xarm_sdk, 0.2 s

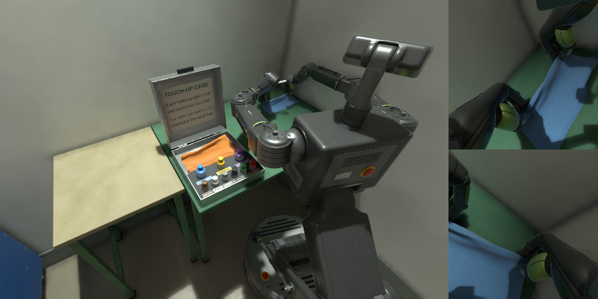R 723 -196 830, 2 -4 -100, 97 25 0, 1, tips 15 42 122, 21 57 125, 4 58 124, -12 54 122, -28 56 109. L 660 -28 830, -1 -7 -100, -99 11 0, 0, tips 16 -44 122, 21 -58 125, 4 -57 124, -13 -53 121, -28 -56 109. Base. Camera -394 467 1497, 72 -16 -68, -22 -98 -1
right.set_servo_cartesian([723.5, -195.8, 830.0, 179.7, 2.5, 104.5])
right.set_gripper_position(6)
right.move_thumb(15.5, 41.8, 122.3)
right.move_index(20.9, 57.1, 125.0)
right.move_middle(4.0, 57.8, 124.3)
right.move_ring(-12.4, 53.7, 121.8)
right.move_little(-27.6, 55.9, 109.0)
left.set_servo_cartesian([660.0, -28.4, 830.2, 179.8, -4.2, -96.1])
left.set_gripper_position(0)
left.move_thumb(15.6, -43.7, 121.8)
left.move_index(20.7, -57.7, 124.8)
left.move_middle(3.9, -56.6, 124.3)
left.move_ring(-12.6, -53.5, 121.4)
left.move_little(-27.7, -55.6, 109.4)
base.move(0.0, 0.0, 0.0)

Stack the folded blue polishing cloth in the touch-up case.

right.set_servo_cartesian([722.7, -193.7, 837.6, 179.7, 2.5, 104.5])
right.set_gripper_position(0)
right.move_thumb(16.2, 46.5, 120.6)
right.move_index(20.9, 52.2, 123.0)
right.move_middle(4.0, 56.2, 123.5)
right.move_ring(-12.4, 53.5, 121.7)
right.move_little(-27.5, 55.8, 109.0)
left.set_servo_cartesian([659.2, -26.5, 838.1, 179.8, -4.3, -96.2])
left.move_thumb(15.9, -47.0, 120.8)
left.move_index(20.7, -52.6, 123.8)
left.move_middle(4.0, -56.2, 123.6)
left.move_ring(-12.6, -54.0, 121.4)
left.move_little(-27.6, -55.5, 109.3)
base.move(-0.2, 0.2, 0.0)
